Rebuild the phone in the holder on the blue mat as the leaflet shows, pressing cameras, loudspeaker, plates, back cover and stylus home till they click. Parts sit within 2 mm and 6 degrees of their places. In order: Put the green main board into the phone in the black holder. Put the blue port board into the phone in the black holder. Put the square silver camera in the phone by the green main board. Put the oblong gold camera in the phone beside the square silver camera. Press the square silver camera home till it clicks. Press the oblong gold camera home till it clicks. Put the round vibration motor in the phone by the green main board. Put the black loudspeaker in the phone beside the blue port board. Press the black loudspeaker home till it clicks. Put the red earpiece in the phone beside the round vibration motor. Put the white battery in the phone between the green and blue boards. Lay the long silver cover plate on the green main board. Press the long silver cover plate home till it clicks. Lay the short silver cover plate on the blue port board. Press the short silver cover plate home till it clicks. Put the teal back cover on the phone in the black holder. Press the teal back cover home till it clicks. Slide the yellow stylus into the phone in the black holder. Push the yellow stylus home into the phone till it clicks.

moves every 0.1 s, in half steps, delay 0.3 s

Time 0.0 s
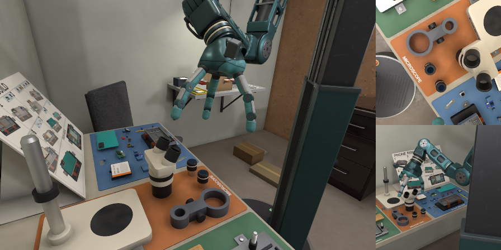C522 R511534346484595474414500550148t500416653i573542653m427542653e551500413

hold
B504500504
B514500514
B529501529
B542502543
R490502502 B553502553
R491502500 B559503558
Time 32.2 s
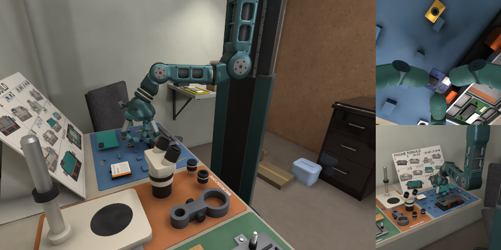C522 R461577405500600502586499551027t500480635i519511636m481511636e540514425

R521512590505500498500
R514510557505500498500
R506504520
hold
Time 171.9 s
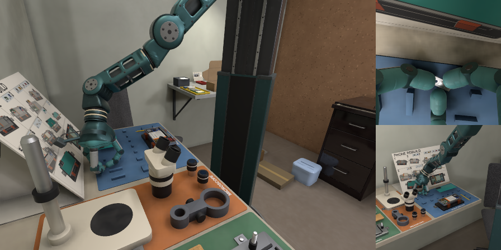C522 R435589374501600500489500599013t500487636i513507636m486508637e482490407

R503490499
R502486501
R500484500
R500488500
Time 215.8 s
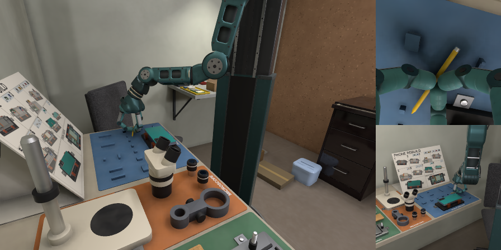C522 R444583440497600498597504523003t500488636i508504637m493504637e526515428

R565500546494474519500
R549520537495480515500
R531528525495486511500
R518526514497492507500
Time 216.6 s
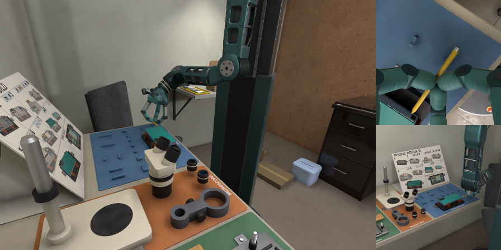C522 R462581452477597488585526546003t500488636i508504637m493504637e539516425

hold
R500500500502500501500
R503498497504502502500
R507498494
R506498492
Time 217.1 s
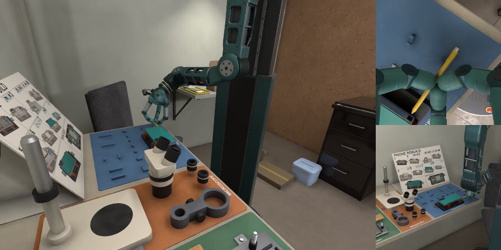C522 R462581453477597488585526546003t500488636i508504637m493504637e538516425

R505500489
R505502489
R507500490
R507500490
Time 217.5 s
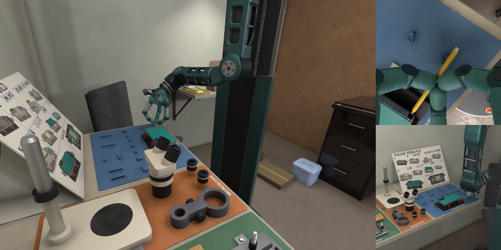C522 R463581451476597489585526546003t500488636i508504637m493504637e541516423

R503500493
R502500496
hold
hold
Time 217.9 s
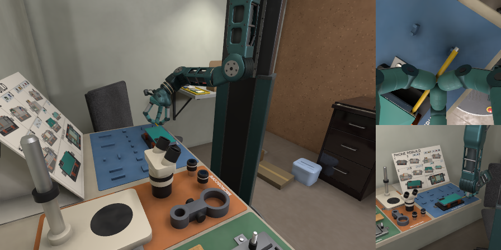C522 R464581449477597489585526546003t500488636i508504637m493504637e542516422

hold
R507500490
R511500481502500501500
R513500475
R512498477
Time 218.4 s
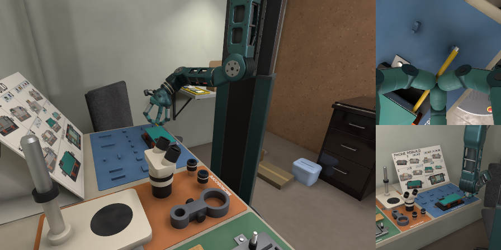C522 R465581449477597489585526546003t500488636i507504637m493504637e542516422

R514500478
R511500481
R506500487
R502500495
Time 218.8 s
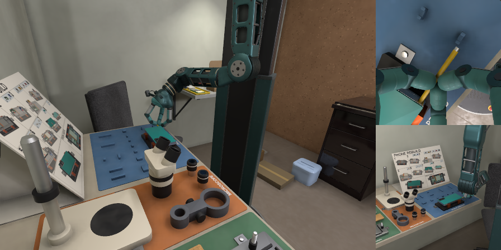C522 R467581444476597490585526546003t500488636i507504637m493504637e548515418

hold
hold
hold
Rt500502498i498499497m502499497
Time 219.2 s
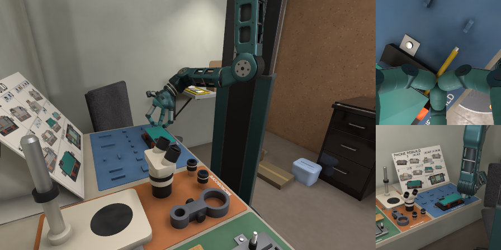C522 R469581442476597490585526546003t500488636i507504637m493504637e549515417

Rt500499500i502501499m497501499
Rt500497500i505503499m494503499
Ri506503500m494504500
Rt500497500
Rt500499500
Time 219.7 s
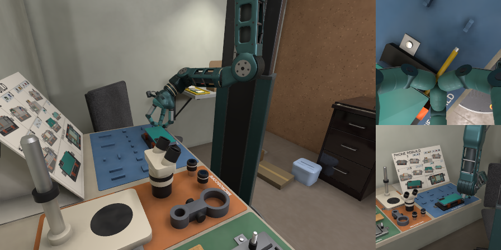C522 R469581442476597490585526546005t500487636i508505636m492505636e549515417

hold
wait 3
R502496501
R502490501
R504482502
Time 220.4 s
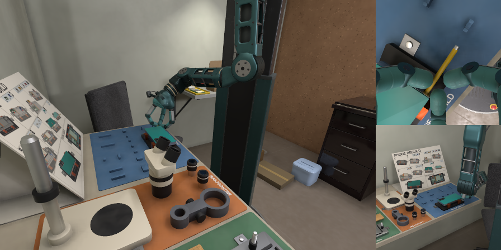C522 R469581442476597490585526546015t500484636i513508636m486508636e549515417

R505476502
R505482502
hold
hold
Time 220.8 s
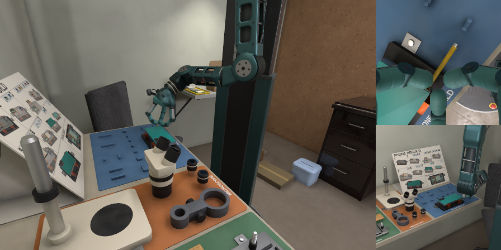C522 R469578442476597490585526546015t500484636i513508636m486508636e550515417

hold
R497498501499494497500t500494500i505503500m495503500
R496496500497486497500t500489500i510506500m491505500
R493492501496476494500t500484500i514508500m486508500
R492490503494468493500t500485506i516509508m484509508
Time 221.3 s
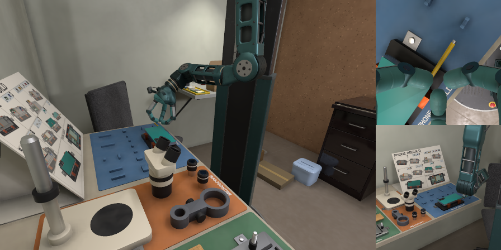C522 R470577442477597490584525547017t500483636i514508636m486508636e549515416

R491488505495466491500t500483514i514508514m484510515
R490488502493466490500t500484514i516509514m486508513
R486490502492468488500t500487510i512507509m488507509
R482494505490472483500t500493503m493504503
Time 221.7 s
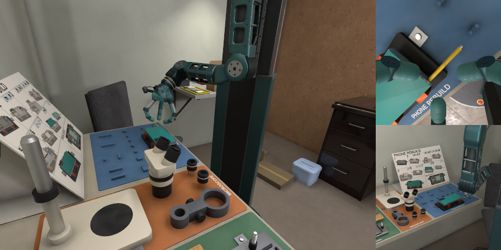C522 R469575442483597483576524561050t500467640i529517641m471517641e544516421

R478498506488480477500t500497501
R473500506487490475500
R479504504491508481500t500498500
R488506503494524489500
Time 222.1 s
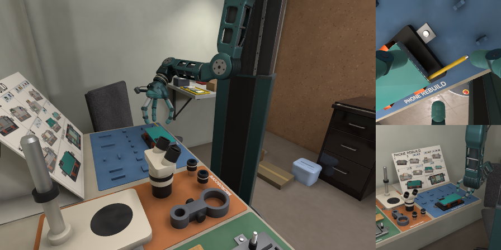C522 R465573443501597474562520576082t500452652i543525653m457525652e529515432

R497506501496528494500
R500504500497524497500
R498502499498516499500
R497502501500510500500
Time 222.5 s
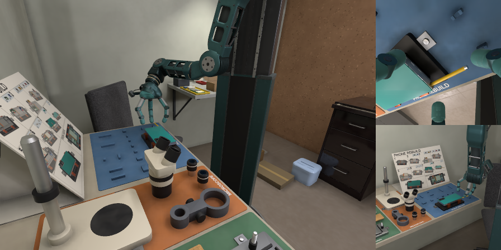C522 R462574444508595468571517568084t500450652i543525653m457525652e523514436

R497502501500506500500
hold
hold
hold
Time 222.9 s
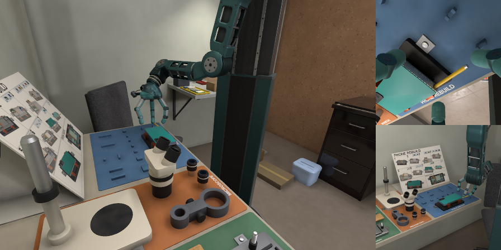C522 R462575444505594467578517560084t500450652i543525653m457525652e525514435

R507502494
R511504490
R511502485
R509500484
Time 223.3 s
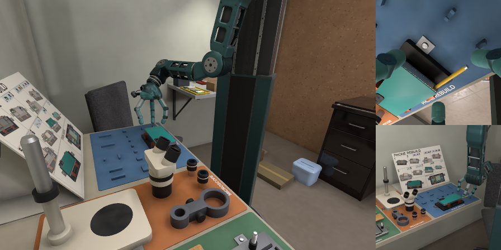C522 R462575443505594466579517559084t500450652i543525653m457525652e526514434

R511500481
R512498479
R512498479
R512498479
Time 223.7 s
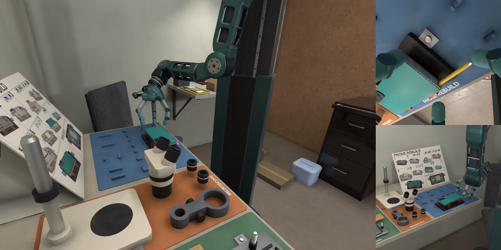C522 R464575440505594467579517559084t500450652i543525653m457525652e528515432

R512500477
R512500477
R510500478
R512500479
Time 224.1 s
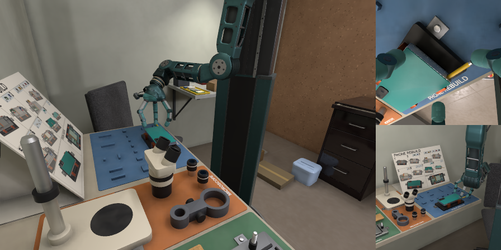C522 R467575435505594467579517559084t500450652i543525653m457525652e533516429

R512500477
R512498479
R509500484
R504500491
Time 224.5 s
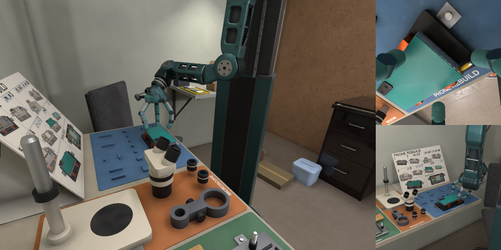C522 R469575431505594467579517559084t500450652i543525653m457525652e536516427

R503500493
R503500493
R505500493
R506500492
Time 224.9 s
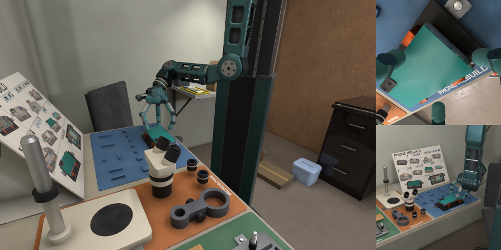C522 R471575428505594467579517559085t500450652i545526653m457525652e538516425

R506500492i496498500
R506502492i494497500
Ri493496500
Ri491495500
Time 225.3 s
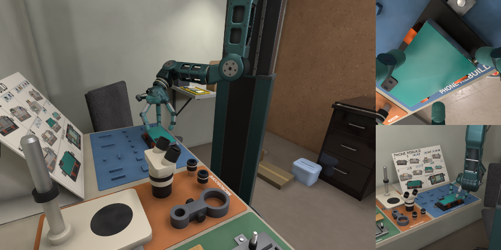C522 R471575427505594467579517560088t500450652i548528652m457525652e539516424

Ri490494500
Ri489494499
Ri488493499
R506500492i488493499
R507500490i488493499
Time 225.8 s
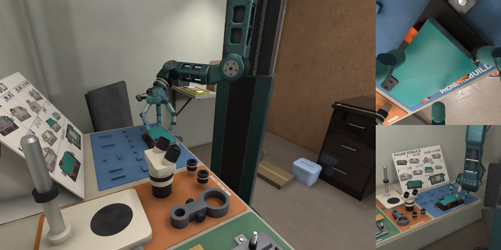C522 R471575427505594467578517560088t500450652i549528652m457525652e540516424

R507502488i487492499
R508502486i486492499
R511502485i484491499
R512502483
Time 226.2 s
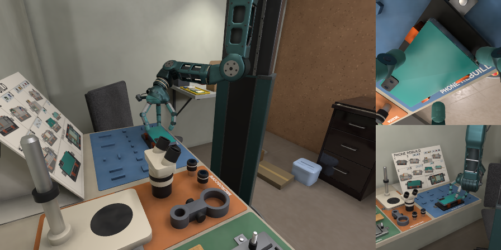C522 R471574427504594467578517560088t500450652i548528652m457525652e540516424

R512502483i481489499
R513502481i480488499
R515504480i478487499
R515504480i476486498
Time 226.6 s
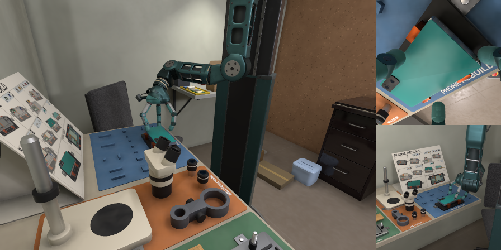C522 R471574426504595468578517560089t500450652i550529652m457525652e541516423

Ri473485497
Ri471483497
Ri470483496
Ri468482495
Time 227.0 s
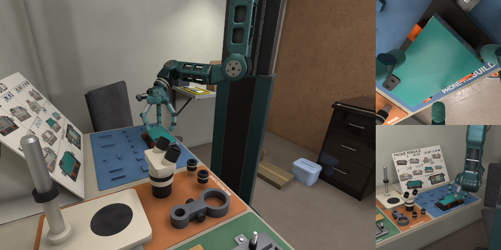C522 R472575425504595468578517560091t500450652i552530653m457525652e542516423

R512502483t500494500i471483496m495503500
R507500494t500489500i476486498m490506500
R499496506t500484500i481489500m486508500
R492484514t500483500i488493503m485509500
R487468514t500482500i499500504m484509500
R487444505499498506500t500485500i511506505m484509500
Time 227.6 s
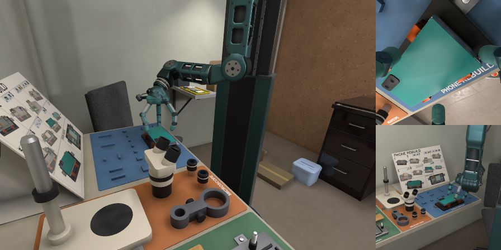C522 R472574426504595468578517560098t500442653i549528653m450529652e541516423

R490428493503494517500t500486500i522513501
R492442492505488524500i523513497
R493468497506486531500i517510495m498501500
R493482501507484534500t500500499i510506496
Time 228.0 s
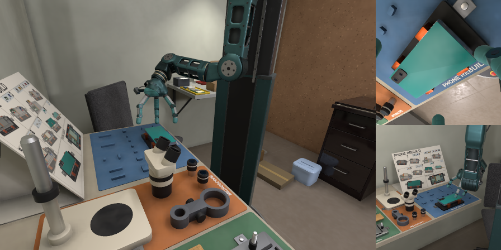C522 R469566428502595467577519561130t500421653i552530658m430540653e538516425

R493484501509484535500t500501500
R493484501509484535500
R492486503507484534500
R494486504507484534500
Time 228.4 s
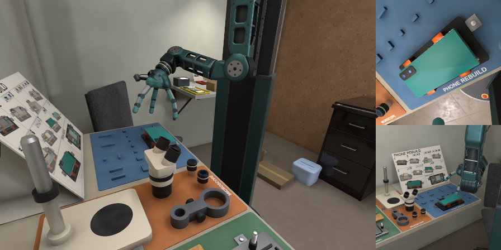C522 R467558427484594472564532570148t500415652i571541654m427542652e543516422

R495484502508484532500
R495484502508484532500
R492484503509482535500
R492486503509482535500
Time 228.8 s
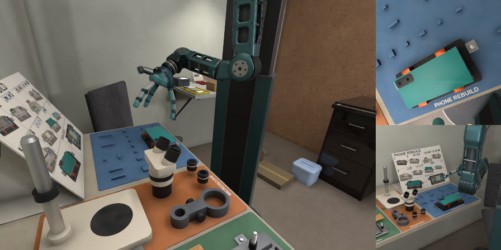C522 R465555428463589474546542578148t500415653i572542653m427542652e547515419

R492486503507484534500
R493486501508484532500
R493486501508484532500
R492486503507484534500
